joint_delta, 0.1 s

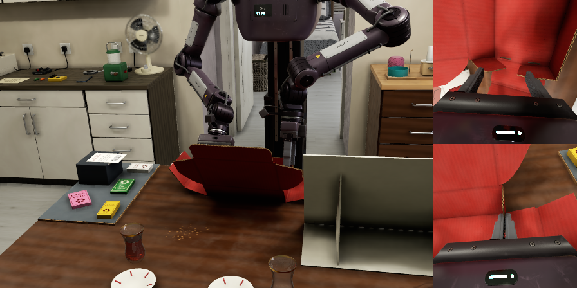R joints 1 27 -48 93 24 -40 33, 494 -124 65, 73 3 -68, 4 -100 0, 2. L joints 65 35 -102 98 -54 -41 55, 454 115 102, 34 1 -94, -94 -2 -34, 84. Torso joints 850. Base. Camera 1732 338 658, -88 -31 -35, -32 95 -5

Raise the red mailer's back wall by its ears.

R488496498480493510510498 L498500497499506498497501 T499 B500500500
